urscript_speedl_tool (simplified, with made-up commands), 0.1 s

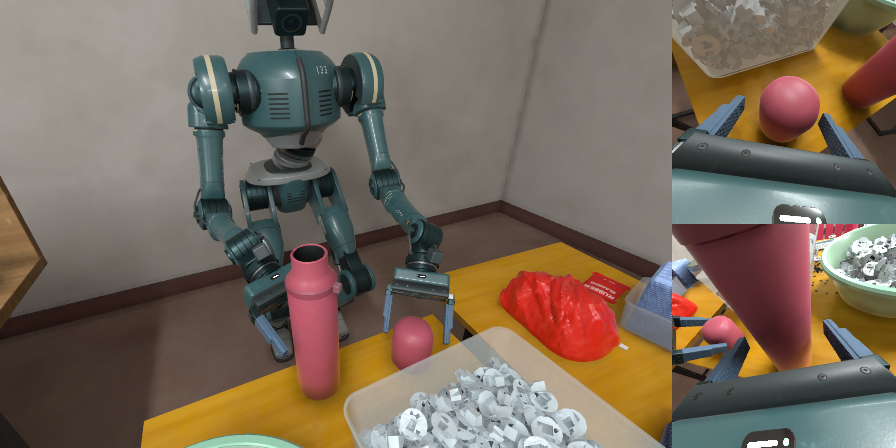R -60 404 397, 64 41 -65, -72 0 -70, 104. L 142 470 447, -22 60 -77, -97 -2 26, 104. Camera 527, -1 45 89, 100 3 0

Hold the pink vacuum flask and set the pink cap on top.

right: speedl(in_tool([0.002, -0.004, 0.074, 0.00, 0.00, 0.00]), a=5)
right: rq_move(15)
left: speedl(in_tool([0.000, -0.001, 0.078, 0.00, 0.00, 0.00]), a=5)
left: rq_move(15)
